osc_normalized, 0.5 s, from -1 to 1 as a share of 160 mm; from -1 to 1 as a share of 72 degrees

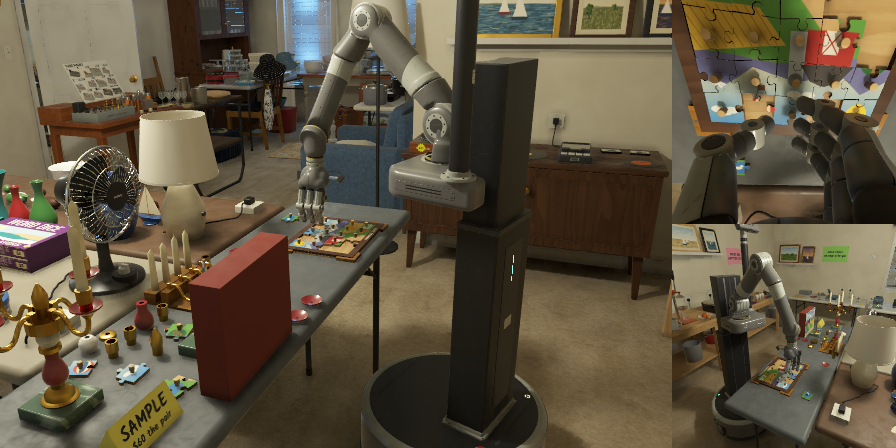R 525 56 71, 2 3 -100, -30 95 2, 24, tips 0 -24 176, 30 22 178, 0 23 179, -30 22 178. Base. Camera -743 1473 722, 60 -72 -34, -77 -63 -2

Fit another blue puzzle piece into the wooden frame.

[0.779, -0.253, -0.007, -0.009, -0.017, -0.102, 0.69, 0.000, 0.000, 0.000, 0.000, 0.000, 0.000, 0.000, 0.000, 0.000, 0.000, 0.000, 0.000, 0.000, 0.000, 0.000]
